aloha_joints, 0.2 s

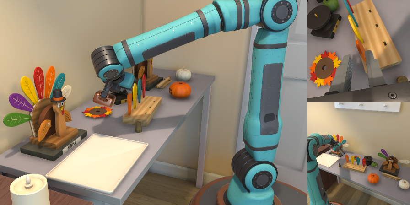R joints -27 -2 114 -44 93 -48, 558 83 151, 4 -76 -65, -99 5 -13, 22. Base. Camera 109 1137 556, 28 -88 -37, -95 -31 2
[-0.478, -0.043, 1.989, -0.773, 1.623, -0.846, 0.20, 0.000, 0.000, 0.000]

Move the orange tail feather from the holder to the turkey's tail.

[-0.462, -0.047, 2.019, -0.783, 1.594, -1.011, 0.20, 0.000, 0.000, 0.000]
